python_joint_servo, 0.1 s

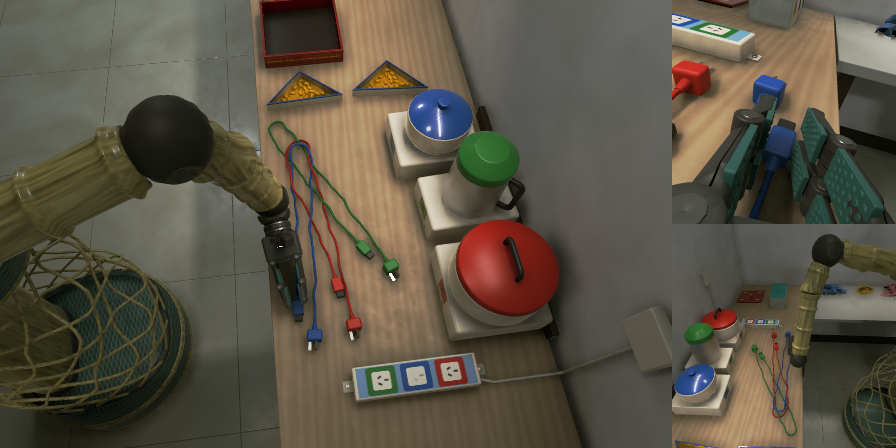R joints 108 -3 15 96 -79 -86 -3, 683 -275 38, -4 -94 -34, -99 8 -10, 24. Torso joints 696. Camera 661 -609 1092, 14 41 -90, 95 -32 1
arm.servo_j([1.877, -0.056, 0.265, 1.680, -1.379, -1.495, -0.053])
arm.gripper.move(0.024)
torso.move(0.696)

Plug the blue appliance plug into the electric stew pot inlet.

arm.gripper.move(0.000)
